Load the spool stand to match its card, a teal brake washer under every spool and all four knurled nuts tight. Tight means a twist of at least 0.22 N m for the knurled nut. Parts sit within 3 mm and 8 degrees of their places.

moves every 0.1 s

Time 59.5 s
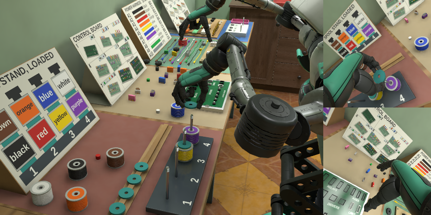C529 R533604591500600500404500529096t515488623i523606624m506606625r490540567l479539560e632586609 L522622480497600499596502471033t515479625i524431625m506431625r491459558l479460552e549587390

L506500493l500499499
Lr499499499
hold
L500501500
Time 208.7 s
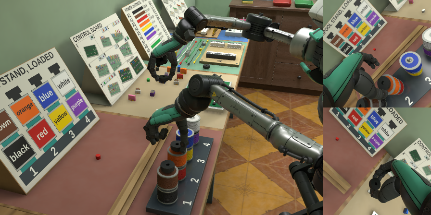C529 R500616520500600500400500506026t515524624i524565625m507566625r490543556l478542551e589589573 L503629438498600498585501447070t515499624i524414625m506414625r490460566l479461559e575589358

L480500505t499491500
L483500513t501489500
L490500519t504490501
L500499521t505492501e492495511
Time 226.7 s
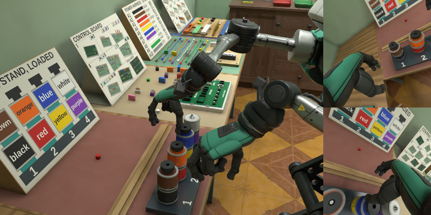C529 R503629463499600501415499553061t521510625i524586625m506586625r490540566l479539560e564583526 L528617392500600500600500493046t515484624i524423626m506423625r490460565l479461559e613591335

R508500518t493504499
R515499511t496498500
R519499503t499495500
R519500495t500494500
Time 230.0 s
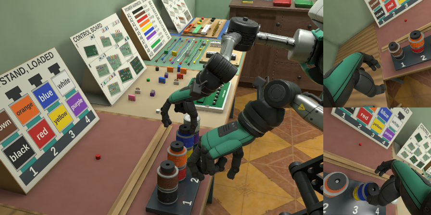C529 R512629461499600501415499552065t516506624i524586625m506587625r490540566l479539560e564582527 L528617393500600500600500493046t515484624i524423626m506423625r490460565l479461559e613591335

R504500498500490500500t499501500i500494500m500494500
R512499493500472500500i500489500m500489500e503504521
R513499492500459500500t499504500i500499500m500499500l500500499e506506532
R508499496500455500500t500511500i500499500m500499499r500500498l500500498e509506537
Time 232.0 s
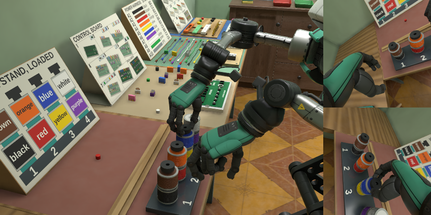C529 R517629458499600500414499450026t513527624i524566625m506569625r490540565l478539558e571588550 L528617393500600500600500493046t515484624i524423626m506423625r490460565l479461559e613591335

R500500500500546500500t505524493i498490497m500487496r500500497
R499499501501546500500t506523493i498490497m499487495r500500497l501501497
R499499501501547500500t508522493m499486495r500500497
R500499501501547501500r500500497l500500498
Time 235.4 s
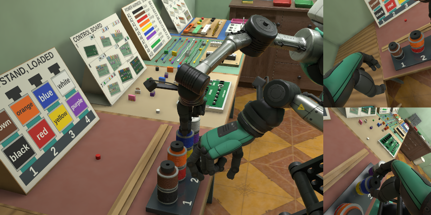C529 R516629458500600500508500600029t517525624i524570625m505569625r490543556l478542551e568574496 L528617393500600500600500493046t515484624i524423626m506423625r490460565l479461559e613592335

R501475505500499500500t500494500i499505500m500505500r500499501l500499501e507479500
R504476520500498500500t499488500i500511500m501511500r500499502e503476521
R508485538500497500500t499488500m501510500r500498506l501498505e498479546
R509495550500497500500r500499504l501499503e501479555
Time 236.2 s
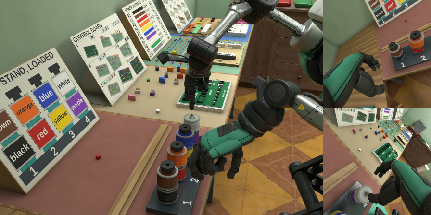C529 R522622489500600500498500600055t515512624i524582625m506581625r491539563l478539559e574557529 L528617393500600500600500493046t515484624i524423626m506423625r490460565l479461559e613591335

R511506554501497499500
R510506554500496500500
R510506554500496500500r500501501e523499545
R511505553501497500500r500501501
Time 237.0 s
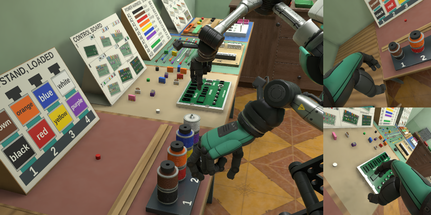C529 R531627535501600500487500599055t515512624i524582625m506581625r490540566l478539559e595561567 L528617393500600500600500493046t515484624i524423626m506423625r490460565l479461559e613591335

R511506553501497500500e533526537
R510506553501496500500e534533535
R510506554501496500500e536536531
R510506554501497500500e536538526
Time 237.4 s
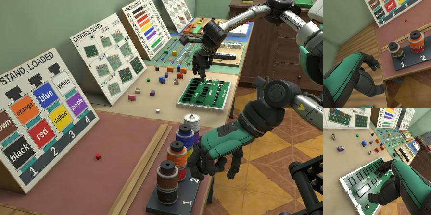C529 R536630558500600500481500598055t515512624i524582625m506581625r490540566l478539559e610574582 L528617393500600500600500493046t515484624i524423626m506423625r490460565l479461559e613592335

R511506554501497500500e537537521
R511506553501496500500e536534516
R511506553501496501500
R510506554501497501500
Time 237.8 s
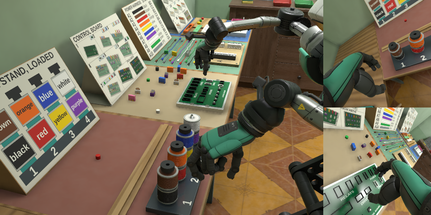C529 R541633581500600501476499597055t515512624i524582625m506581625r490540566l478539559e626589589 L528617393500600500600500493046t515484624i524423626m506423625r490460565l479461559e613591335

R510506554500497500500
R510506554500496500500
R510505553501496501500
R510505553501496501500
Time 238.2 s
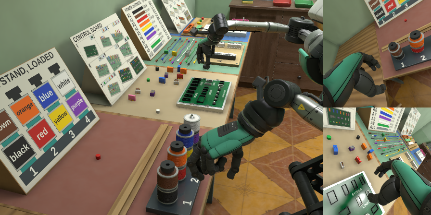C529 R545635605500600501471499596055t515512624i524582625m506581625r490540566l478539559e637597590 L528617393500600500600500493046t515484624i524423626m506423625r490460565l479461559e613591335

R510506554501497500500
R510506554501497500500e511510498
R509505553500496501500e507509499
R509505553500496501500e504505499
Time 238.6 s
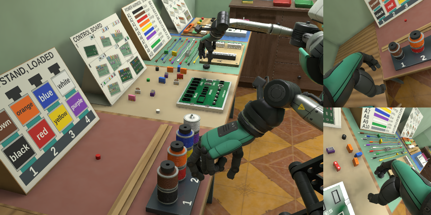C529 R550638628500600501465500594055t515512624i524582625m506581625r490540566l478539559e642601590 L528617393500600500600500493046t515484624i524423626m506423625r490460565l479461559e613592335

R510506553501496501500
R509504548501497501500
R507503540501498501500
R503500524
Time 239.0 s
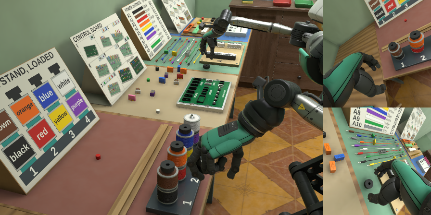C529 R554640648500600501461499592055t515512624i524582625m506581625r490540566l478539559e641600590 L528617393500600500600500493046t515484624i524423626m506423625r490460565l479461559e613591335

R500499508
hold
hold
R499499499500500500500
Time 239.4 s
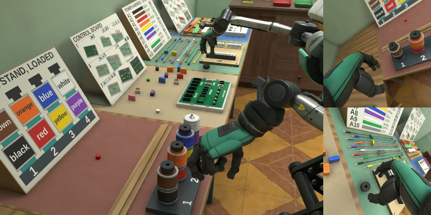C529 R554640650500600501461499592055t515512624i524582625m506581625r490540566l478539559e641600590 L528617393500600500600500493046t515484624i524423626m506423625r490460565l479461559e613591335

hold
R499506500t500505500i500495500m500495500
R499517499
R499525499500499500500t500505500i500495500m500495500
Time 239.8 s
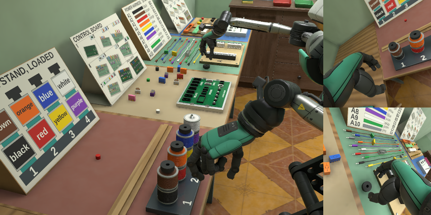C529 R554644650500600501461499592048t515515624i524578626m506578625r490540566l478539559e641600590 L528617393500600500600500493046t515484624i524423626m506423625r490460565l479461559e613591335

R500529499t500504500i500495500m500496500
R501526500t500504500i500495500m500496500
R501519500t500504500i500495500m500496500
R500510500t500504500i500495500m500496500
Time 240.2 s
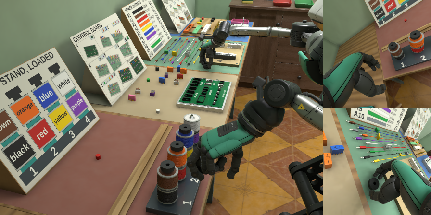C529 R554655650500600501460499592037t515520624i523572626m506573625r490540566l478539559e641600590 L528617393500600500600500493046t515484624i524423626m506423625r490460565l479461559e613591335

R500504499t500504500i500495500m500496500
Rt500504500i500494500m500496500
Rt500504500i500494500m500496500
Rt499500500i500499500m500496500
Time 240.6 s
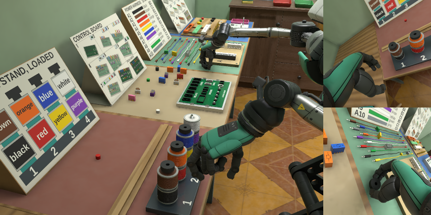C529 R554656650500600501460499592029t515523625i524567626m506568625r490540566l478539559e641600590 L528617393500600500600500493046t515484624i524423626m506423625r490460565l479461559e613591335

Rm500496501
Rt500503499i500497499m501500500
Rt501509499i500494499m500499499r500500499l501500499
R500492500t501512498i499493499m500497498r500500497l501501497
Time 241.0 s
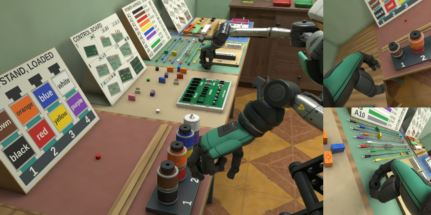C529 R554655650500600501460499592027t515523625i524566626m506566625r490540565l479539559e641600590 L528617393500600500600500493046t515484624i524423626m506423625r490460565l479461559e613591335

R500479500
R498470492500497500500i499493498m500496499r500500497l501500497
R496468477500492500500t501511498r500500497l501500498
R494474462500489499500t502512498i499492498m500495499l500500498
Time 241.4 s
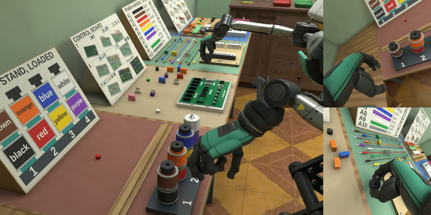C529 R552643643499600501453498588027t515524625i524565626m506566625r490540561l479539555e643601589 L528617393500600500600500493046t515484624i524423626m506423625r490460565l479461559e613591335

R492483452500488499500t502513497m500495498r500500497l500500498
R490491447500487500500t502515497i498492498l500500498
R490493445499487500500m500495498r500501497l500501498
R490493444499487499500l500501498
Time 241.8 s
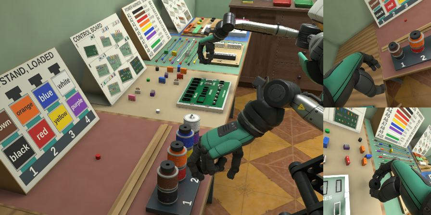C529 R548639621500600502438498578026t515524625i524566626m506566625r490541558l479540553e648602589 L528617393500600500600500493046t515484624i524423626m506423625r490460565l479461559e613591335

R490493444499488499500i499491497e501504499
R490493444499488500500r499501499l500501499
R490493444499487500500
R490494444499487499500
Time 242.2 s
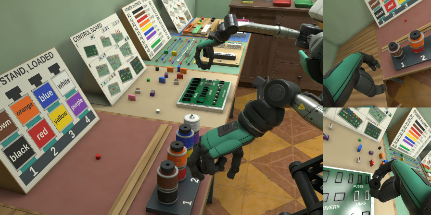C529 R544636597500600502424498565026t515524625i524565626m506566625r490542557l478541551e648602589 L528617393500600500600500493046t515484624i524423626m506423625r490460565l479461559e613591335

R490493445499487500500r500501499
R490493445499487500500
R490492445499487500500
R490492444499488500500
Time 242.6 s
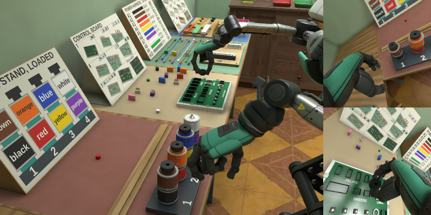C529 R539633573499600502413499550026t515524625i524565626m506566625r490542556l478541551e642598590 L528617393500600500600500493046t515484624i524423626m506423625r490460565l479461559e613591335

R491493445500488500500
R491493445500487500500
R490492445499487500500
R490492445499487500500
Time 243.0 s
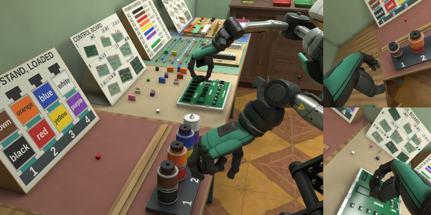C529 R535630550499600502406499533026t515524625i524565626m506566625r490542556l478541551e631592590 L528617393500600500600500493046t515484624i524423626m506423625r490460565l479461559e613591335

R490493446500488500500e466480494 Le500501500
R491493446500488500500e466477491
R490491445500487500500
R490492445499487500500
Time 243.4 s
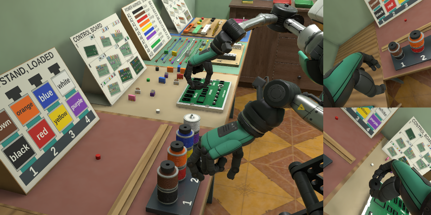C529 R531627526499600502401499515026t515524625i524565626m506566625r490542556l478541551e616583586 L528617393500600500600500493046t515484624i524423626m506423625r490460565l479461559e613592335

R490492445499488500500
R491492446499488500500
R491492446499487500500e465481475
R490493446499487500500e467481473
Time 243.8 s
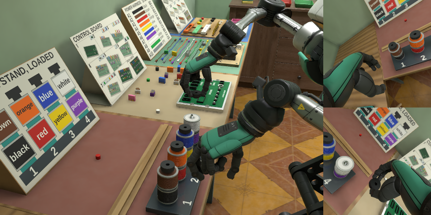C529 R527624502500600502400500496026t515524625i524565626m506566625r490542556l478541551e599574577 L528617393500600500600500493046t515484624i524423626m506423625r490460565l479461559e613592335

R490493445500488501500
R491494448500489501500
R492495453499489500500
R494497467499492500500
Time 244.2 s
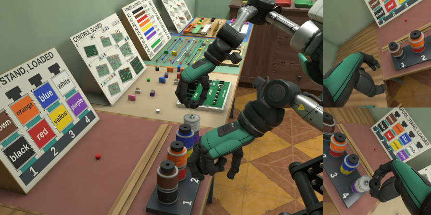C529 R523621481499600502402500480026t515524625i524565626m506566625r490542556l478541551e586569564 L528617393500600500600500493046t515484624i524423626m506423625r490460565l479461559e613592335

R497498486
R500499498
R501499501
hold
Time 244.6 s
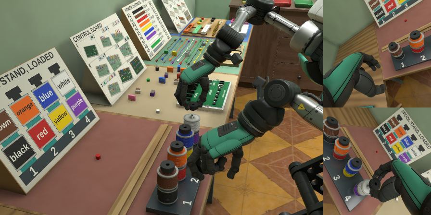C529 R523621479499600502402499478026t515524625i524565626m506566625r490542556l478541551e584569562 L528617393500600500600500493046t515484624i524423626m506423625r490460565l479461559e613592335

hold
hold
R499500501t503514496r500501499
hold
R500500501
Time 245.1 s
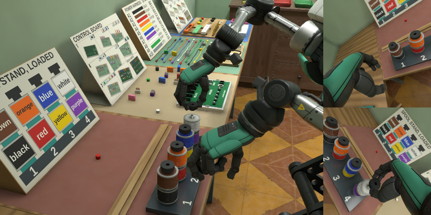C529 R522621479499600501402499478026t516524624i524565626m506566625r490543556l478541551e584569562 L528617393500600500600500493046t515484624i524423626m506423625r490460565l479461559e613592335

hold
hold
R500505500
R500510500
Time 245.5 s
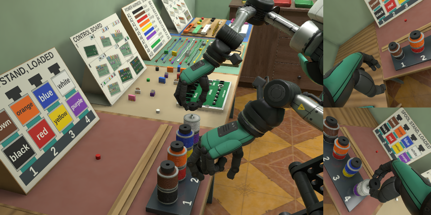C529 R522622479499600501402499478026t517524624i524566626m506566625r490543556l478541551e584569562 L528617393500600500600500493046t515484624i524423626m506423625r490460565l479461559e613592335

R500510500
R500507501t500514497i498491498
R500506501
R500505500
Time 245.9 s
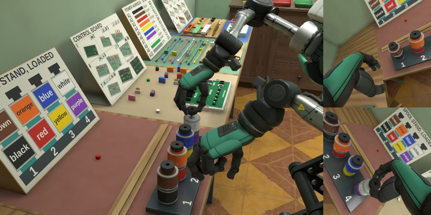C529 R522626480499600501402499478026t516524624i524566626m506566625r490543556l478541551e583571562 L528617393500600500600500493046t515484624i524423626m506423625r490460565l479461559e613592335

R501505500
R501504500500503500500
R500502500500521500500e493490486
R500500500500540500500
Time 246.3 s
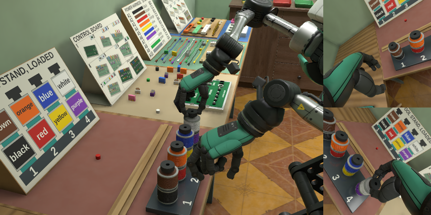C529 R522628480499600501400499491026t515524624i524566626m506566625r490543556l478541551e582570560 L528617393500600500600500493046t515484624i524423626m506423625r490460565l479461559e613592335

R500500499500550501500
R500500499501549501500
R501500500501531500500
hold
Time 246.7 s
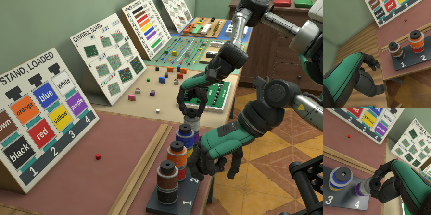C529 R522628480499600501414498551026t514524624i524565626m506566625r490543556l478541551e575566546 L528617393500600500600500493046t515484624i524423626m506423625r490460565l479461559e613592335

R501500500500502500500
hold
Rt504514497m499494498
R499500499t503511498i499493498m500495498
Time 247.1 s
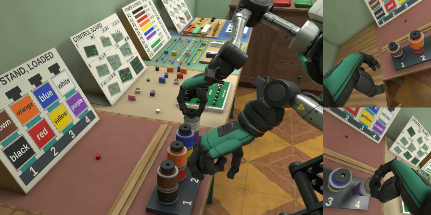C529 R522628480499600501415498552026t514524624i524565626m506566625r490543556l478541551e575566545 L528617393500600500600500493046t515484624i524423626m506423625r490460565l479461559e613592335

R491501497t501504499i500498499m500498499
R482501496t500499500i500501500m501501500
R474501501i500504501m500502501
R472502509t501503500i500505501m500504501
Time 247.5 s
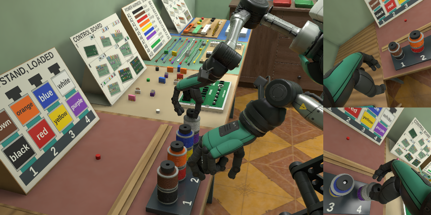C529 R517628478499600501414499552035t515516625i524566626m507566625r490543556l478541551e573567543 L528617392500600500600500493046t515484624i524423626m506423625r490460565l479461559e613592335

R477501518t499505499i500504500m500504500
R484500523500500500500t497502499i500507500m500506500r500499501l500499501
R494499523t496494499i500512499m500511500r500499502l500499504e507497513
R504499519t499486500i500515500m500514500r500498506l500499503e509497516
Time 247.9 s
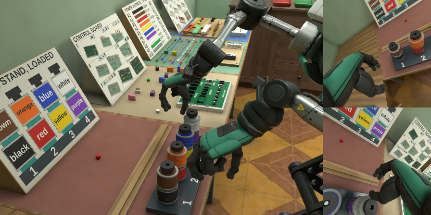C529 R509628486500600501415499552042t514518624i524574626m506574625r490542557l478540553e574568546 L528617393500600500600500493046t515484624i524423626m506423625r490460565l479461559e613591335

R513499511t501489500i500512500m500512500r500499504l501499506
R517500503r500497504
R519500494t500492500r500498503l501499504
R518501487t501490500r500499503
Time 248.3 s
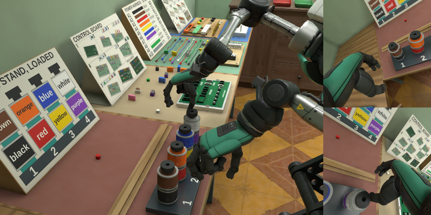C529 R515628489499600501415499552056t512515624i524586626m506586625r490539563l479539559e577567551 L528617393500600500600500493046t515484624i524423626m506423625r490460565l479461559e613592335

R512500480t504488500
R503500478t507490500
R492500482t508494500r500501501
R485500488t507499501r500501501
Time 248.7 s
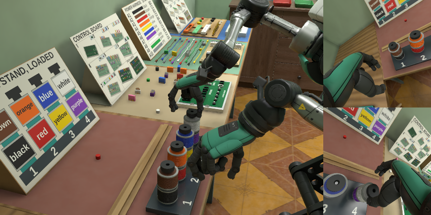C529 R517628482499600502414499552070t515501624i524586626m506586625r490539565l479539559e574567545 L528617392500600500600500493046t515484624i524423626m506423625r490460565l479461559e613592335

R482500497t503502501r500501501
R482500505t499505501r500500501
R485499512t497506500r500500501
R490499517t496507500
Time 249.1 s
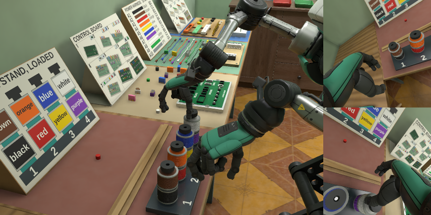C529 R510628482500600501415499552069t520502625i524586626m506586625r490540566l479539559e573568543 L528617393500600500600500493046t515484624i524423626m506423625r490460565l479461559e613592335

R499500520t494508500
R508500519t492505499
R516500512t491502499
R521500504t493498499
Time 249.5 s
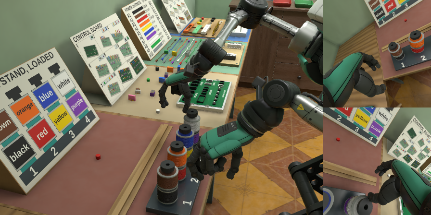C529 R511628489499600501415499552057t514514624i524586626m506586625r490540566l479539559e576568549 L528617393500600500600500493046t515484624i524423626m506423625r490460565l479461559e613592335

R520500495t497495500
R517501487t499492500
R510500482t502493500
R503500480t505492501
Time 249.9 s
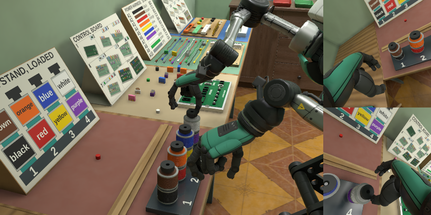C529 R518628486499600502415499552061t507510623i524586626m506586625r490540566l479539559e576567549 L528617393500600500600500493046t515484624i524423626m506423625r490460565l479461559e613592335

R493500482t508494501e493497483
R485500488t510498501
R481500496t510502501
R480500505t507506501
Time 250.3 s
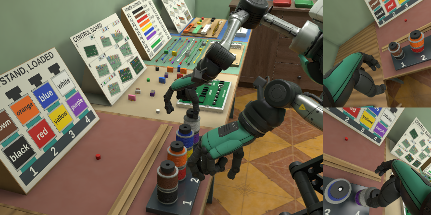C529 R514629480500600501414499552072t515499624i524586626m506586625r490540566l479539559e573567543 L528617392500600500600500493046t515484624i524423626m506423625r490460565l479461559e613591335

R484500513t504508501
R491500518t500508500
R500500519t497507500
R508500517t495504500
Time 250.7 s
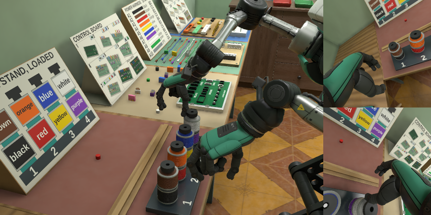C529 R509629487500600501415499552061t522510624i524586626m506586625r490540566l479539559e574568546 L528617393500600500600500493046t515484624i524423626m506423625r490460565l479461559e613591335

R515500510t494501500
R520500503t492497500
R521500495t493493500
R519500487t495489500
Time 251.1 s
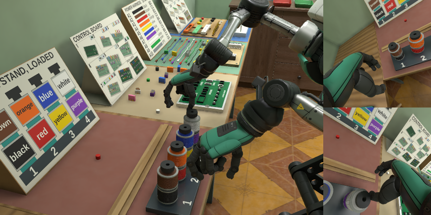C529 R515629489499600501415499552053t512517624i524586626m506586625r490540566l479539559e577567551 L528617393500600500600500493046t515484624i524423626m506423625r490460565l479461559e613591335

R512500481t500487500
R503500479t503488500
R493501481t507491500
R486500487t509496500
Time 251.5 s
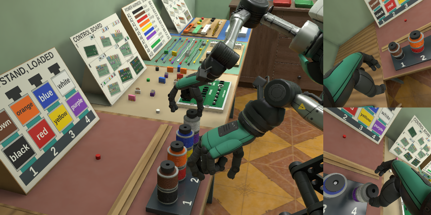C529 R517629482500600502415499552069t509501624i524586626m506586625r490540566l479539559e574567545 L528617393500600500600500493046t515484624i524423626m506423625r490460565l479461559e613591335

R482500496t509501500
R481500505t506504500
R484500513t502506500
R491500517t499506500
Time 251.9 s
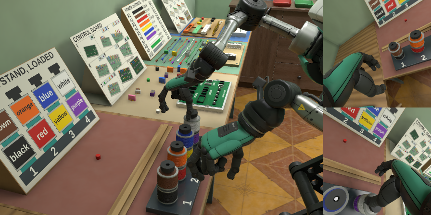C529 R510629483500600501415499552069t521502624i524586626m506586625r490540566l479539559e573568544 L528617392500600500600500493046t515484624i524423626m506423625r490460565l479461559e613591335

R500500519t496506500
R508500518
R516500512t492501500
R521501504t490497500e507494508
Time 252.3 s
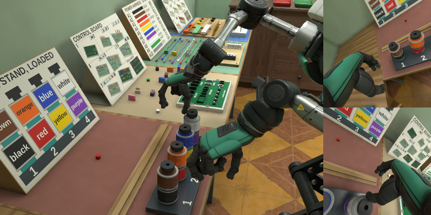C529 R511629489499600501415499553056t520514624i524586626m506586625r490540566l479539559e576568549 L528617393500600500600500493046t515484624i524423626m506423625r490460565l479461559e613591335

R522501495t491493500
R519501487t495489501
R512501481t500488501
R504501480t503490500
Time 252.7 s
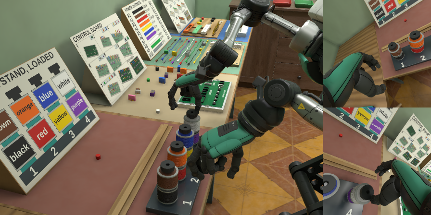C529 R518629486499600501415499552063t507508624i524586626m506586625r490540566l479539559e576567549 L528617393500600500600500493046t515484624i524423626m506423625r490460565l479461559e613591335

R501500486t506494500
Rt508498500
Rt504503500
Rt502504500
